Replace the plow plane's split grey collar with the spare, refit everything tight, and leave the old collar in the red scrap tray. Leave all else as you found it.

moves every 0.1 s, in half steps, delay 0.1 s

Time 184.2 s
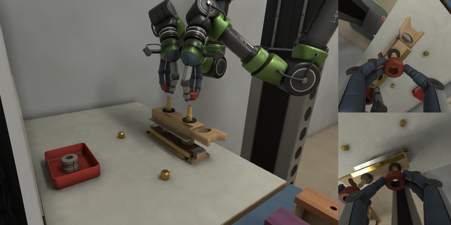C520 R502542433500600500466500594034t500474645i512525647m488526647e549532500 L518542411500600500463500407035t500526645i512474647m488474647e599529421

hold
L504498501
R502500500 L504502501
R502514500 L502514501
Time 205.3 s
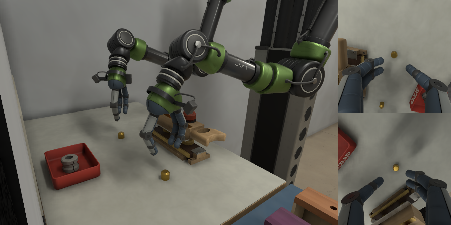C520 R460567430501600500505499600048t500467645i512532646m488531646e534529492 L500567373500600500427500432048t500533645i512468647m488468646e595527410

hold
hold
hold
hold
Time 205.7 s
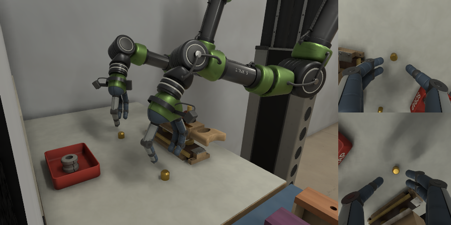C520 R460570430500600500505500600048t500467645i512532646m488531646e534530492 L500569373500600500427500432048t500533645i512468647m488468646e595528410

R502512501t500505500i500495500m500496500 L502512500t500496500i500505500m500505500
R504528501 L502528500
R504550501t500505500m500496500 L502550500t500496500i500505500m500505500
R504564501t500504499i500497500 L502564500t500496500
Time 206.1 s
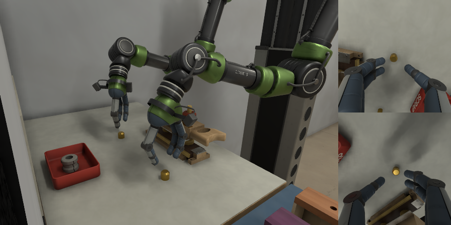C520 R461573430500600500505500600039t500471645i512527646m488528646e535530492 L500573373500600500427500432039t500529645i512473647m488473646e595528410

R504560501t500512496i500491498m500491498 L502562500t500487497i500510498m500509498
R504548501498500500500t500504500i500497500m500498500 L504548499t500497499i500503499m500503499
R502530501t500497502i500501501m500501501 L504530499t500503501i500498501m500499501
R502518501t500494502i500504501 L504518499500500500500t500506502
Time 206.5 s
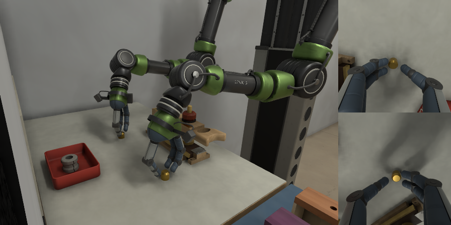C520 R461582430500600500505500600030t500477645i512523646m488524646e536530493 L500582373500600500427500432030t500524644i512477646m488477646e596528410

L502510501i500497501m500497501
R502504500
R500502500
L502500500
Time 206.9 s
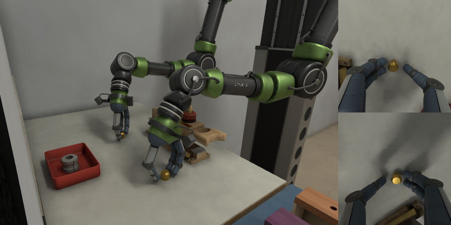C520 R461583430500600500505500600036t500473645i512526647m488526647e536530493 L500583373500600500427500432036t500527645i512474647m488474647e596528410

L502500500
R502498501
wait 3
R504502501t500504500i500496500m500496500 L502502501t500496500i500505500m500505500
R504504501t500512500i500488500m500488500 L502504501t500488500i500513500m500512500
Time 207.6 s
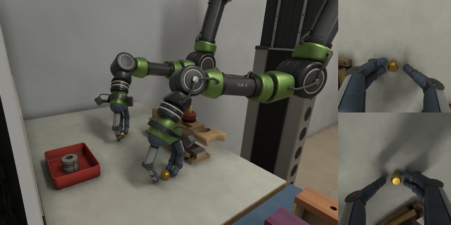C520 R461584430500600500505500600034t500474645i512525647m488525647e536530493 L500583373500600500427500432034t500526645i512475647m488475647e596528410

R504504501t500512500i500488500m500488500 Lt500488500m500512500
Rt500502500i500498500m500498500 Lt500497499i500503499m500503499
Rt500506498i500495498m500495498 Lt500494498i500505498m500505498
Rt500511496i500491497m500492497 Lt500489495i500509496m500508496
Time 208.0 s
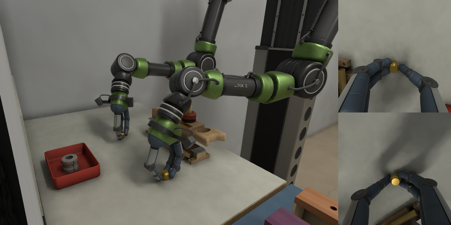C520 R461584430500600500505500600018t500482646i512518647m488517647e536530493 L500584373500600500427500432017t500518645i512484647m488484646e596528410

Rt500514495i500489497m500489497 Lt500486494i500511496m500511496
Ri500489497m500491497 Lt500489495
Rt500508497i500492498m500493498 Lt500489496i500511496m500510497
hold
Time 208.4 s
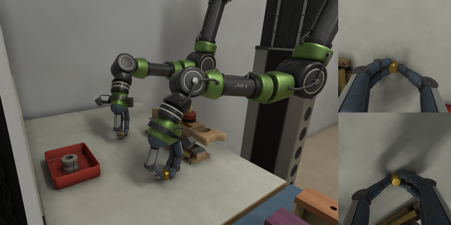C520 R461584430500600500505500600012t500485645i512515646m488514646e536530493 L500584373500600500427500432012t500514644i512485646m488486645e596528410

hold
R502496500i500492497 L500496500
R502480500 L502480500
R502458500 L502458500
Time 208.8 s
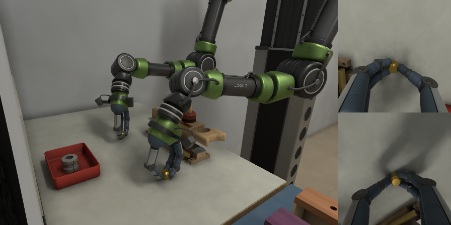C520 R461584430500600500505500600012t500485645i512515647m488515646e536530493 L500584373500600500427500432012t500515644i512485646m488486646e596528410

R502422501 L502422500
R502392501 L502394501
R502370501 L502370501
R504360501m500492497 L503360505
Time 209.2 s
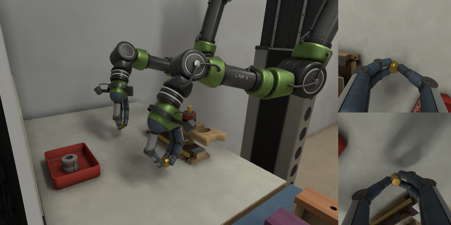C520 R461569430500600499505501600012t500485645i512515647m488515646e535530493 L500569373500600500427500432012t500515644i512486646m488486646e595528410

R519358501t500510496i500490496m500491496 L508358516
R536364503t500511495i500489496m500490496 L516362531
R565380504t500512495m500490496 L529380559
R595402507 L542402584
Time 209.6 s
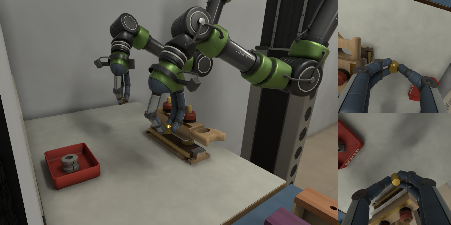C520 R464550430499600499505501600012t500486644i512515646m488514646e532529491 L501550375500600500427500432012t500515644i512486646m488486646e592526410

R620434509 L552434608
R635460511 L560460621
R641482512 L562482629
R637492511 L561492625
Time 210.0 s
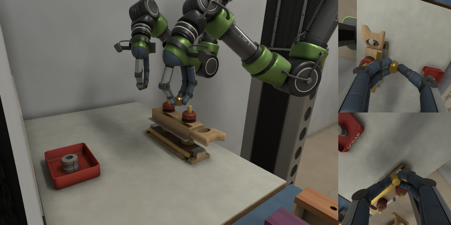C520 R485539432499600499505501600012t500486644i512515646m488514646e542531495 L510539395499600500427499432012t500515644i512486646m488486646e596528416

R612496509 L549498603
R582498506 L537500573
R552500503 L522500546
R532500502 L513500528
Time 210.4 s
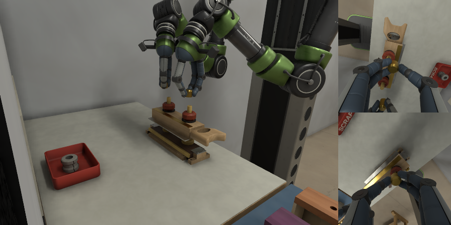C520 R499539433499600499505501600012t500486644i512515646m488514646e550533500 L516539408500600499427499432012t500514644i512486646m488486646e601530419

R519500501 L508498516
hold
R508498500
L505500503
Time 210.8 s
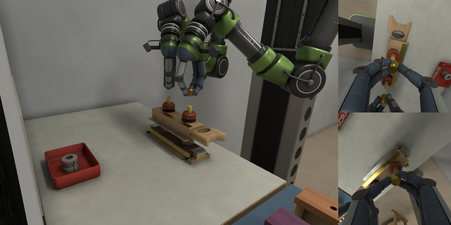C520 R502539433500600500505500600012t500486644i512515646m488514646e552533502 L517539411500600500427500432012t500514644i512486646m488486646e602530420

hold
hold
hold
R502516501506500499500 L502516501505500497500
R502534500512500497500 L504532501511500495500
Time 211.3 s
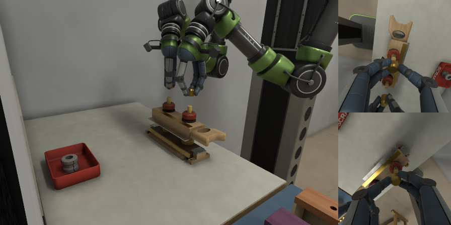C520 R503539433500600500505500600012t500486644i512515646m488514646e552533502 L517539411500600500427501432012t500514644i512486646m488486646e603530420

R502544500512500499500 L504542499511500495500
R502542500510500499500i500488495 L504540499
R504534501 L504532499504500499500
R504524501 L504524501
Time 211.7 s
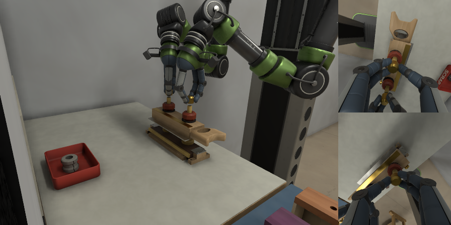C520 R502546433501600506505494600012t500486644i512515646m488514646e553533502 L518545411503600505427506432012t500515644i512486646m488486646e604531419

R502514501 L502514501
hold
hold
hold
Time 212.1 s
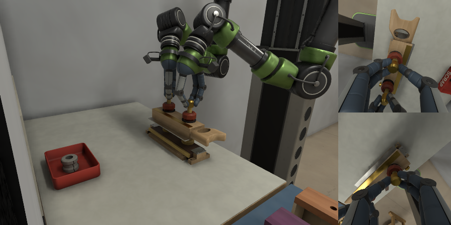C520 R502548433501600506505494600012t500486644i512515646m488514646e554533503 L518548411503600506427506432012t500515644i512486646m488486646e606531419

hold
R504508499502500500500t500519491i500483493m500483493 L502508501503500497500t500481491i500518492m500516493
R504516499506500499500t500526486i500477489m500477489 L502516500505500495500t500472484i500526487m500524488
R504524499508500500500t500526485 L500524500506500492500t500471484m500524488
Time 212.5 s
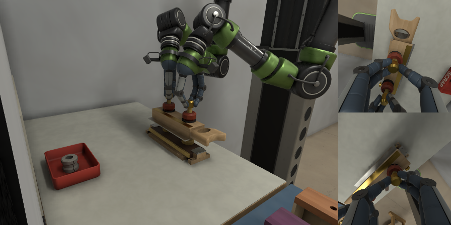C520 R503549433501600507505493600010t500487644i512514646m488514646e553533503 L518549411504600507427507432010t500514643i512486646m488487645e605531419

R501530498510500499500t500526486i500476489m500477489 L500528500506500492500t500472484i500526487m500524488
R501532498510500499500t500526486i500475488m500476488 L500530500508500492500t500471483i500527486m500525487
R502536500510500499500t500527485i500474487m500474487 L502534500508500492500m500526487
R502534500508500498500t500529483i500474488m500475488 Lt500469480
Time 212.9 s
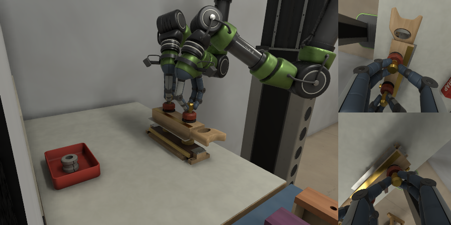C520 R503551433501599512505488599009t500488643i512515646m488514645e552533502 L517551411507599511427513432009t500513642i512486645m488487645e604530419

Rt500529482i500474487m500474487 L502524500t500469480i500528485m500527486
Rt500529482i500472487m500473487 L502524501t500469480i500529485
R502522501t500530481i500470485m500471485 Lt500469480i500530484m500528485
Rt500530480i500469484m500470484 Lm500529485
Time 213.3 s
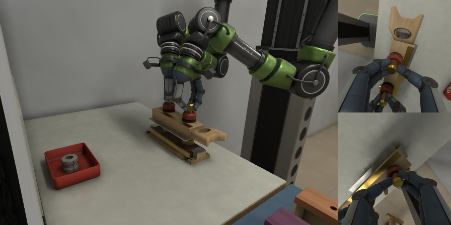C520 R503552432501599514505486599008t500490641i512516646m488515646e552533501 L517552411508599512428514433008t500511641i512485645m488486645e603530418

Rm500469484
Rt500530481
hold
R503516503 L505516503
R503510503 L505510503
R503502503 L505502503
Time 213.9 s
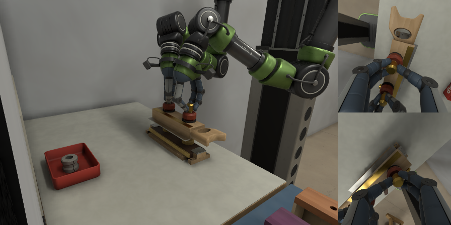C520 R503552432501599514505486599008t500490641i512516646m488515646e552533501 L517552411509599512428515433008t500511641i512485645m488486645e603530418

R503496503 L504496501
R503492503 L504492501
hold
hold
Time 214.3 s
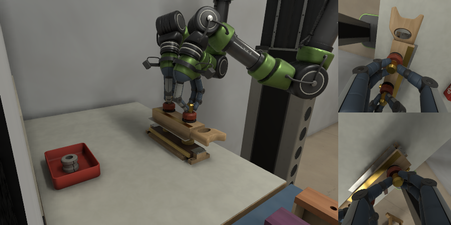C520 R503552433502599515505485599009t500490641i512516646m488515646e552533501 L517551411509599512428515433009t500511641i512485646m488486646e603530418

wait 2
L502496501
Rt500524486i500476489m500476489 Lt500476487i500524489m500523489
R500500500t500509496i500491497m500491497 L502500501t500491496i500509497m500508497
R502502501t500499500i500501500m500501500 L502502501t500501500i500499500m500499500
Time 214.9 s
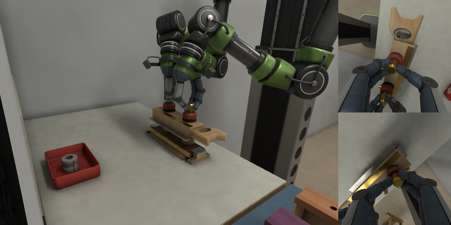C520 R503551433502599514505485599009t500489641i512516646m488515646e552533501 L517551411509599512428515433009t500511641i512484646m488486646e603530419

Rt500498500i500502500m500502500 Lt500502500i500498500m500498500
R502502501t500497500i500503500m500503500 Lt500502500i500497500m500497500
Rt500497500i500503500m500503500 L502502500t500503500i500497500m500496500
R502498500t500484502i500513499m500514499 L502498500t500516502i500487500m500485500
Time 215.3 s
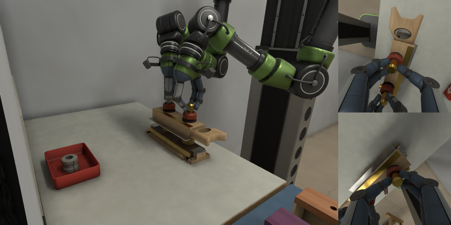C520 R503552433502599514505485599017t500485642i512520647m488519647e552533502 L517551411509599512428515433017t500515642i512481647m488482646e603530419

R502478500t500481503i500516500m500514500 L502478500t500521503i500485500m500483500
R501454504i500511500 L504454499t500515503i500489500m500488500
R490424519492500502500 L515426486493500506500m500495500
R481410538484500502500t500497501 L526410473486500512500
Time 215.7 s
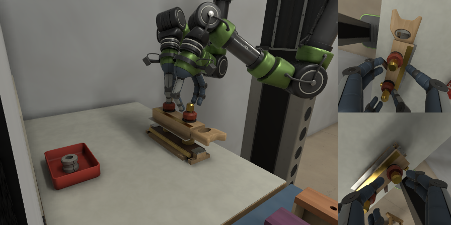C520 R503548433501599514505486599047t500468645i512533646m488532647e551533500 L518547411509599512428515433049t500533645i512468647m488467646e602530419

R474418552478500502500 L538418462481500515500
R473440554476500502500 L542440461481500515500
R480466542 L532466471486500510500
R489484523
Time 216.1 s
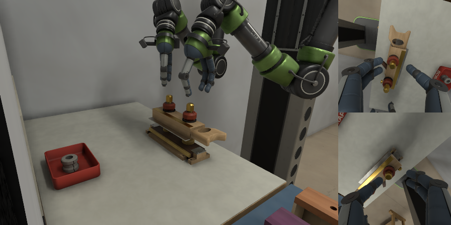C520 R498535441500600501506499600050t500466646i512533646m488533647e550533501 L523535404501600502427502432050t500534645i512467647m488467646e605531418

hold
L501498498498500500500
hold
hold
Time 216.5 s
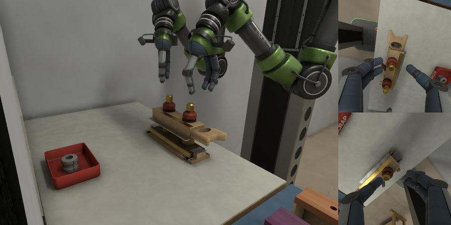C520 R497535442500600500505500600050t500466646i512533646m488533647e550533501 L524534403500600500427500432050t500534645i512467647m488467646e605531418

hold
hold
hold
L502500500
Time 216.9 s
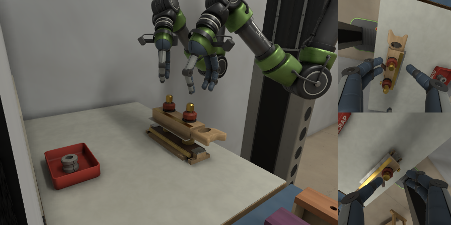C520 R497534442500600500505500600050t500466646i512533646m488533647e550533501 L524534403500600500427500432050t500534645i512467647m488467646e605531418

hold
hold
hold
hold
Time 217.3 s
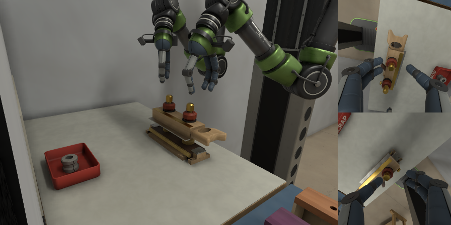C520 R497535442500600500505500600050t500466646i512533646m488533647e550533501 L524534403500600500427500432050t500534645i512467647m488467646e605531418

hold
hold
hold
hold
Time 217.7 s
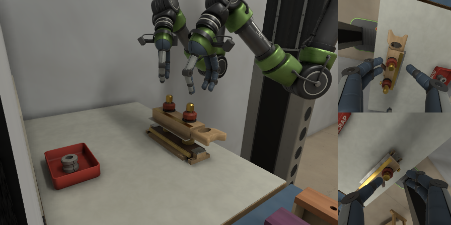C520 R497535442500600500505500600050t500466646i512533646m488533647e550533501 L524534403500600500427500432050t500534645i512467647m488467646e605531418

done
